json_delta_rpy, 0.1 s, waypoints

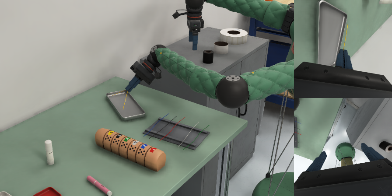R 636 -83 251, 0 0 -100, 0 -100 0, 110. L 945 72 97, 68 24 -69, 65 23 72, 1. Camera 938 1772 923, -4 -89 -46, -100 5 -1

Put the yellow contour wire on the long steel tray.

{"right": {"position": {"x": 0.1, "y": -0.4, "z": -0.1}, "rotation": {"roll": -0.1, "pitch": 0.0, "yaw": 0.0}}, "left": {"position": {"x": -2.1, "y": -1.0, "z": -17.5}, "rotation": {"roll": 0.0, "pitch": 0.0, "yaw": -0.3}, "grip": 0.00}}
